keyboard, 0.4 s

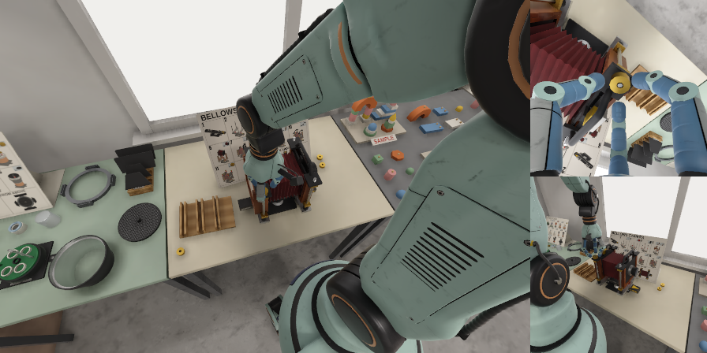R -4 502 307, 0 100 0, -93 0 -37, 36, tips 0 -26 147, 23 12 147, -22 13 147. Base. Camera 771, 0 83 56, 100 0 0

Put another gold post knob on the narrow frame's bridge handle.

> d22 r33 w27 e3 z2
